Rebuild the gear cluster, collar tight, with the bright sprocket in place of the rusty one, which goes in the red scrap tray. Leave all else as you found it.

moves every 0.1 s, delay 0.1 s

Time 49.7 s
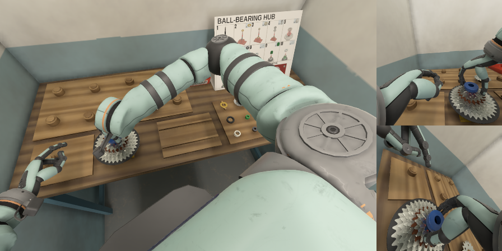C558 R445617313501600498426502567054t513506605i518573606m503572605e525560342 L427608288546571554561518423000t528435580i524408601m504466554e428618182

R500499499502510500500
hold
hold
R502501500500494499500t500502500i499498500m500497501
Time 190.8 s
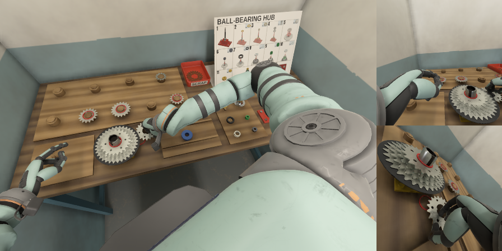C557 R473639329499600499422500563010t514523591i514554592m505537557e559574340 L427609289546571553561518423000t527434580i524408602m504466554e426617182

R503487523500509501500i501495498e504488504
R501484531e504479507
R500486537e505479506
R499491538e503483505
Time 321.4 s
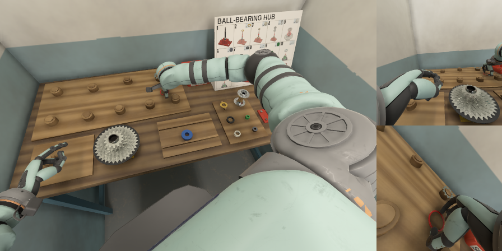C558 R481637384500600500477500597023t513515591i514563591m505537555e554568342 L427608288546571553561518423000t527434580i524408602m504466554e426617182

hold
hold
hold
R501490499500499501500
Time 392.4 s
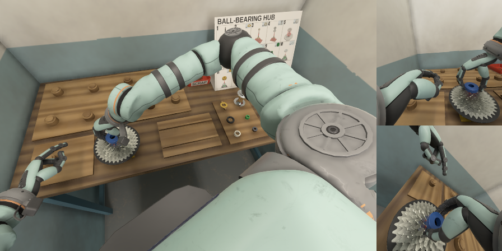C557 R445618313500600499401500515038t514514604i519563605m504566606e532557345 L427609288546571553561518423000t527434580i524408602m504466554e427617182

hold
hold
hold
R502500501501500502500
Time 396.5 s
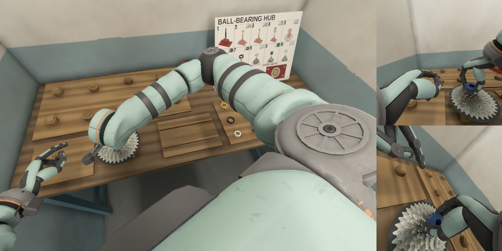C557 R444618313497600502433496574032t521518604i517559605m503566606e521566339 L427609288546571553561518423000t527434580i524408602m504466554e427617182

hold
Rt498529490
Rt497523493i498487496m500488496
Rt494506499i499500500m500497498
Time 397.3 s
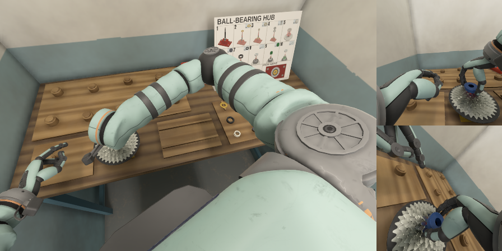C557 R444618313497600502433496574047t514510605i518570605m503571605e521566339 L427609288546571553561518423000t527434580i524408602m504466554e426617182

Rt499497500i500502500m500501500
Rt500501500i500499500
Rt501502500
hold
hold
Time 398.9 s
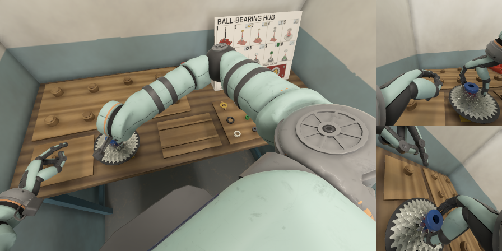C557 R446618314500600500419500559055t513506604i518573605m503573605e527564342 L427609288546571553561518423000t527434580i524408602m504466554e426617182

R500500500500462500500
R500500500500476501500
hold
hold
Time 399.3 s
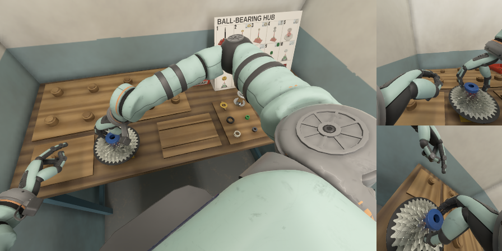C558 R446618314499600501401499513055t513506604i518573605m503573605e534561344 L427609288546571553561518423000t527434580i524408602m504466554e426617182

R501500500499500500500
hold
hold
R499500497501500501500t500503500i500497500m500497500
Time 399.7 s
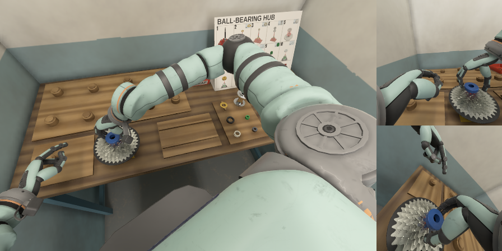C557 R446618314499600500401499511055t513506604i518573605m503573605e535560344 L427609288546571553561518423000t527434580i524408602m504466554e426617182

R497500495501500503500t500506500i500494500m500495500
Rm500495500
R500500498t500505500i500495500m500495500
Rt500504500i500495500m500495500
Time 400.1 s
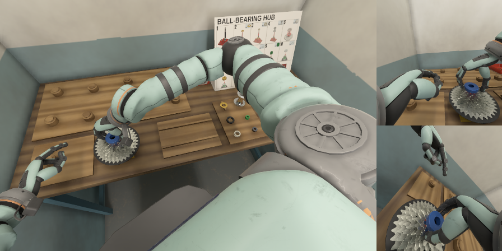C557 R445618313497600500401497511046t513510604i518568605m503569605e535562344 L427609288546571553561518423000t527434580i524408602m504466554e427617182

Rt500504500i500495500m500495500
Rt500504500i500498500m501500500
Rt500499500i499500500m501500500
Rt501512498i500492499m500496499
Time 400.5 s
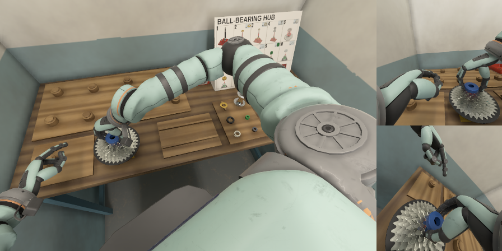C557 R445618313497600500401497511040t513512604i518565605m503566605e535562344 L427609288546571553561518423000t527434580i524408602m504466554e427617182

Rt502525494i500483497m500491498
Rt503534489i500477494m500487497
Rm500487496
Rt503534488i499476493m500485496
hold
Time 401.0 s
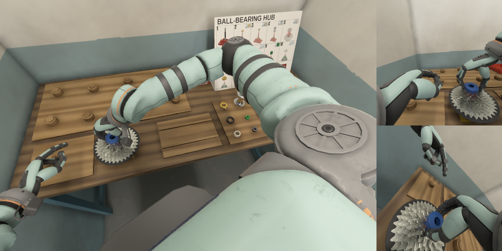C557 R445618313497600500401497511037t513515604i518564605m504566605e535562344 L427609288546571553561518423000t527434580i524408602m504466554e427617182

Rt503534488
hold
hold
hold
R501500500500504500500
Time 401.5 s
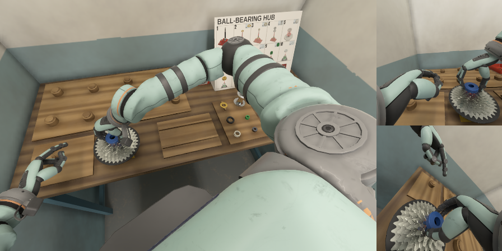C557 R445618313497600500401497511037t513515604i519563605m503566606e535562344 L427609288546571553561518423000t527434580i524408602m504466554e427617182

R501500500500508500500
R501501499501510500500
R501500500501511500500
R501500500500510500500
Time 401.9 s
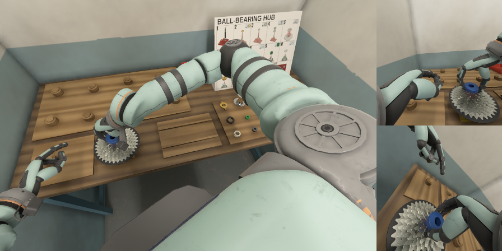C557 R445618313497600501403496525036t510515604i520562605m503565606e533564343 L427609288546571553561518423000t527434580i524408602m504466554e427617182

R501500500500509500500e496501499
Rt508534488
R501500501500502501500
Rt510534488
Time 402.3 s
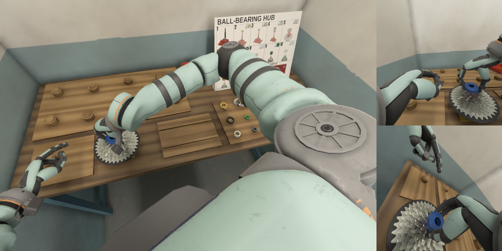C557 R445618313496600501406496533035t508516604i521562605m503565605e532565343 L427609289546571553561518423000t527434580i524408602m504466554e427617182

R501500501500501500500
Rt511534488
hold
hold
Rt512534487i496477492
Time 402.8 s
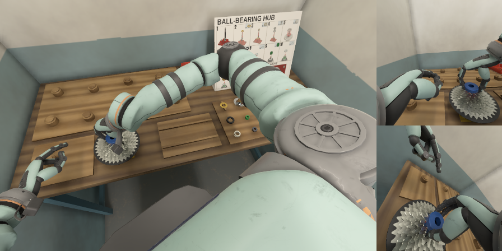C557 R445618313496600501406496533035t509515604i520562605m503564605e532565343 L427609289546571553561518423000t527434580i524408602m504466554e427617182

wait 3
Rt513534487
R501500500500503500500
R501500500500507500500
R501500501500510500500
R501501501500512500500
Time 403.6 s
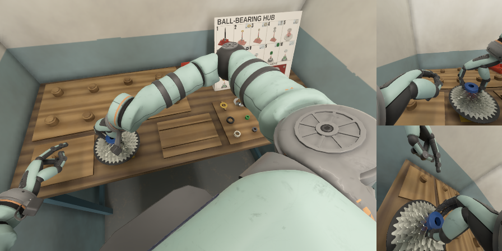C557 R445618313497600501407496536035t512515604i520562605m503565605e532565343 L427609288546571553561518423000t527434580i524408602m504466554e427617182

R502500502501512500500t504533488m501486495
R503500503501511500500t499529489m501485495
R503500504501508500500t497529490i497479493
R504500504500505500500
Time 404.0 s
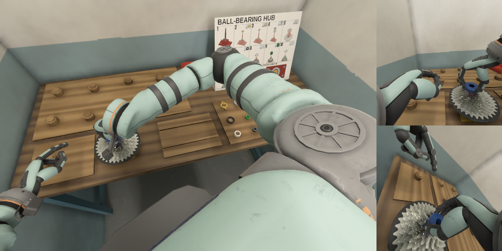C557 R445618313497600502413497550031t522519604i520560605m504565605e529567342 L427609289546571553561518423000t527434580i524408602m504466554e427617182

hold
Rt498530489i497480493
R504500504501501501500
Rt497531488i498481494m500487496
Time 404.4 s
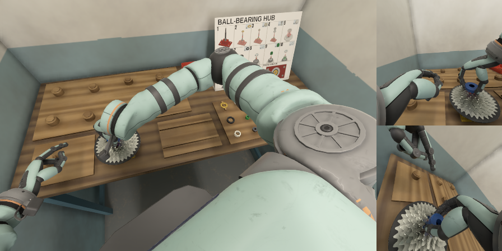C557 R445618313497600501415497553031t520518604i518559605m504565605e528567342 L427609289546571553561518423000t527434580i524408602m504466554e427617182

R505501505
hold
hold
R505501505501506500500
R504501505501510500500
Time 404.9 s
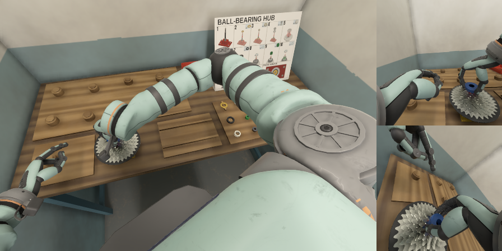C557 R445618312497600502417497555031t519519604i519560605m504565605e528568341 L427609289546571553561518423000t527434580i524408602m504466554e427617182

R504501505501511500500
R505501506501511500500e494500499
R505501506501511500500
R505500506501511500500
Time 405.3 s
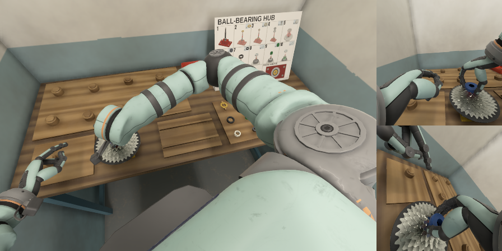C557 R445618312498600502424497565031t515519604i520559605m504567605e525568341 L427609289546571553561518423000t527434580i524408602m504466554e427617183

R505501507501510500500
R506501507501508500500
R507500507501505500500
hold
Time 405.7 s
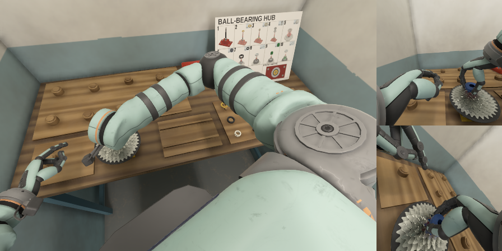C557 R444618312498600502432497573027t518521604i520557605m505566605e522569339 L427609289546571553561518423000t527434580i524408602m504466554e428617183

hold
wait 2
R503500501500500500500
hold
hold
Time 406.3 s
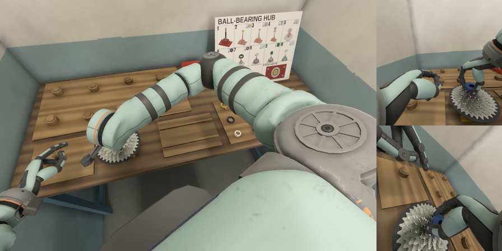C557 R444618311498600501431497573026t518522604i519556604m504566605e521569338 L427609289546571553561518423000t527434580i524408602m504466554e427617182

hold
R502500500500500500500
hold
hold
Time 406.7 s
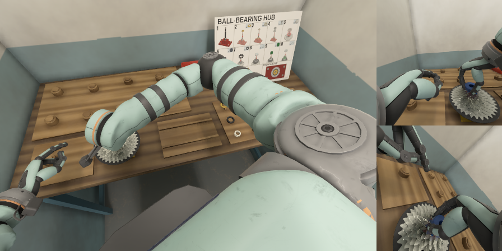C557 R443618311498600501431498573025t516523604i518555604m504566605e521569338 L427609288546571553561518423000t527434580i524408602m504466554e427617182

hold
R502500500500500500500
hold
R502500500
Ri499488496m500485496
Rt501521492i499490497m500488497
Rt501509498i500497499m500495499
Rt500499500i500501500m501500500
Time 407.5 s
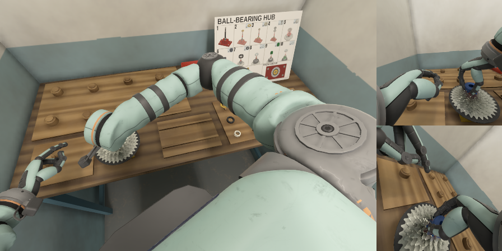C558 R443618310498600501431498573025t515523604i518554604m503566605e520569338 L427609288546571553561518423000t527434580i524408602m504466554e427617182

Rt500499500i500502500m500501500
Rt500498500i500502500m500502500
Rt500497500i500502500m500502500
Rt499493500i500506500m500505500
Rt498487501i499514501m500511500
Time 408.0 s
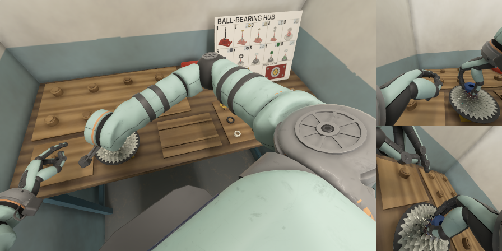C558 R443618311497600501431498573029t516521604i518557604m503569605e520569338 L427609288546571553561518423000t527434580i524408602m504466554e427617182

Rt498483500i499523500m500516499
Rt498482500i499521500m500515499
Ri500512500m500508500
Rt499493500i500503500m500501500
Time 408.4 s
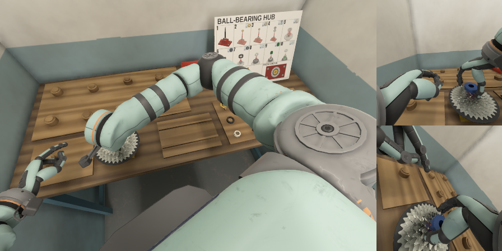C558 R443618311498600501431498573067t513502604i517580605m503585605e520569338 L427609288546571553561518423000t527434580i524408602m504466554e426617182

Rm500497500
Rm500495500
R501499500
R506491504502502500500
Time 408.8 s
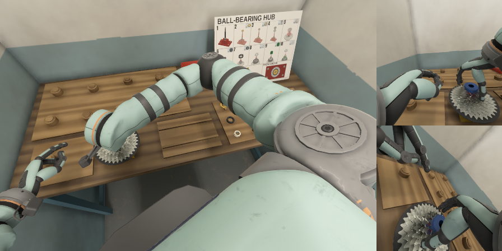C558 R443617311498600501431498573071t513498604i518580605m503582605e520569338 L427609288546571553561518423000t527434580i524408602m504466554e426617182

R513484508
R526487506501493499500
R540494502499484498500
R546496500498480498500
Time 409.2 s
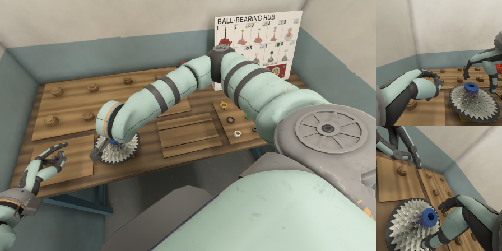C558 R451613313498600503427497568070t513498604i518580605m503581605e526566341 L427609288546571553561518423000t527434580i524408602m504466554e427617182

R545492500498480498500
R536479500499487498500
R526466499
R516464499
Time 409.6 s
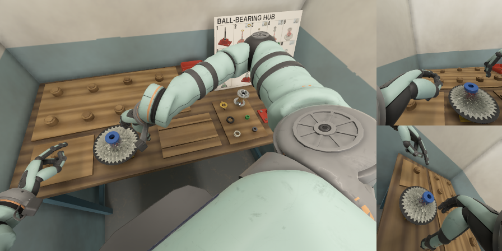C558 R468606313500600501413500550070t513498604i517580605m503581605e548559345 L427609288546571553561518423000t527434580i524408602m504466554e426617182

R511468499
R508476499
R506484499
R503492499
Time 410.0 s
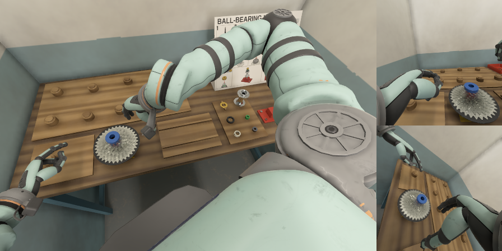C558 R473593313500600500413500549070t513498604i517580605m503581605e553547346 L427609288546571553561518423000t527434580i524408602m504466554e426617182

hold
R500500500500499500500
hold
hold
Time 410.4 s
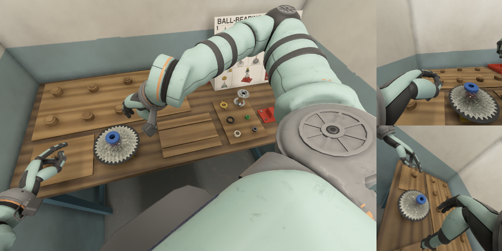C558 R473592313501600500413500549070t513498604i517580605m503581605e554545346 L427609288546571553561518423000t527434580i524408602m504466554e426617182

hold
hold
hold
hold
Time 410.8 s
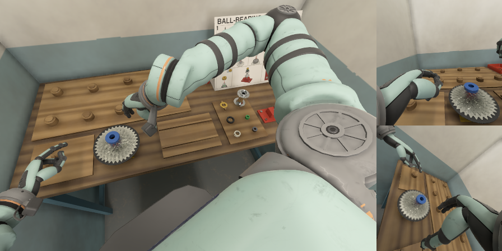C558 R473592313501600500413500549070t513498604i517580605m503581605e554545346 L427609288546571553561518423000t527434580i524408602m504466554e426617182

hold
hold
hold
hold
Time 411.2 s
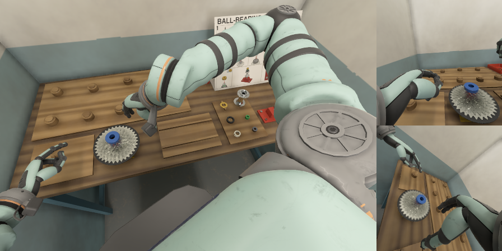C558 R473592313501600500413500549070t513498604i517580605m503581605e554545346 L427609288546571553561518423000t527434580i524408602m504466554e426617182

done
